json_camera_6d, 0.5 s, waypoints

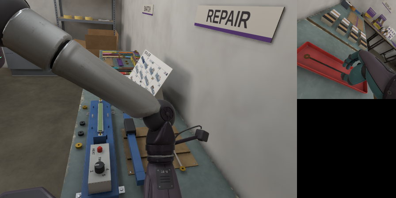R 40 273 397, -6 91 42, 12 43 -90, 17, tips 15 30 124, 23 62 125, 6 62 125, -10 40 65, -22 39 59. Base. Camera 511, 8 -89 -45
{"arm": {"position": [0.040, 0.273, 0.397], "rotation": [0.991, 0.003, 0.132, 0.118, 0.425, -0.897], "gripper": 0.017, "thumb": [0.015, 0.030, 0.124], "index": [0.023, 0.062, 0.125], "middle": [0.006, 0.062, 0.125], "ring": [-0.010, 0.040, 0.065], "little": [-0.022, 0.039, 0.059]}, "base": [0.000, 0.000, 0.000]}

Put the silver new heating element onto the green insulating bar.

{"arm": {"position": [0.060, 0.197, 0.499], "rotation": [0.771, -0.242, 0.589, 0.634, 0.371, -0.679], "gripper": 0.017, "thumb": [0.015, 0.031, 0.125], "index": [0.023, 0.062, 0.125], "middle": [0.007, 0.063, 0.125], "ring": [-0.010, 0.040, 0.066], "little": [-0.021, 0.039, 0.060]}, "base": [0.000, 0.000, 0.000]}
